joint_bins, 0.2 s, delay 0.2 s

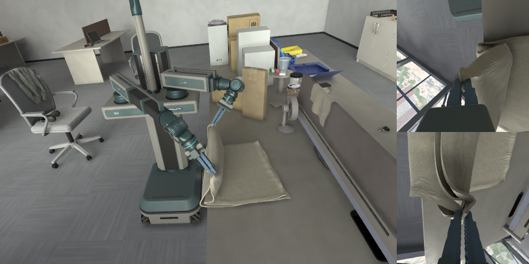R joints -37 162 158 20 -61 31, 679 385 171, 21 52 -83, -6 85 52, 5. L joints 62 4 5 33 -113 125, 300 394 184, 25 -58 -77, 7 81 -59, 4. Torso joints 629. Camera 1442 432 848, -84 -9 -53, -5 99 -10

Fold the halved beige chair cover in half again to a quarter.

125 128 128 129 136 152 0 133 128 128 129 133 139 0 128
